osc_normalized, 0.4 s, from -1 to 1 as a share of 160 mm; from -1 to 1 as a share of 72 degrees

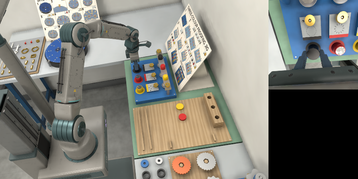R 372 458 58, 0 0 -100, 0 -100 0, 36. Base. Camera 400 -576 1037, -4 66 -75, 99 -10 -14

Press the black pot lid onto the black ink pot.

[-0.001, 0.002, -0.036, 0.000, 0.000, 0.000, 1.00, 0.000, 0.000, 0.000]
